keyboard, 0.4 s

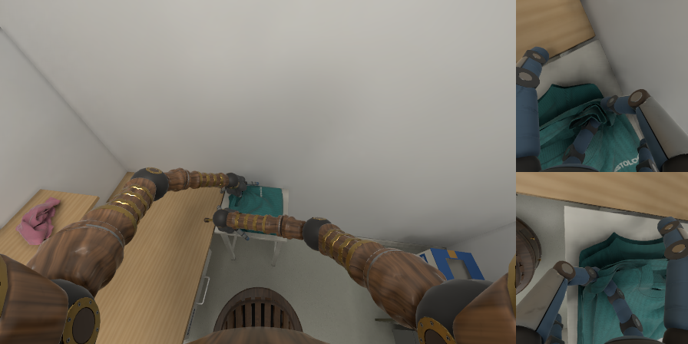R -149 1054 447, 3 94 34, 71 -26 65, 2, tips 0 -14 175, 119 0 176, 1 8 174, -129 0 171. L -124 1045 676, 5 90 43, -22 -41 88, 1, tips 0 11 173, 115 0 177, -6 -9 172, -123 0 175. Base. Head 0 52. Camera 1890, 0 79 61, 100 0 0

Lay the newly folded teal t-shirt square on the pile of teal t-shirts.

R> a3 s2 z37 thumb 0 -19 7 index 17 0 -13 middle 0 28 11 ring -11 0 -9 L> a1 r1 w1 z25 thumb 0 25 13 index 24 0 -14 middle 1 -33 19 ring -12 0 -9
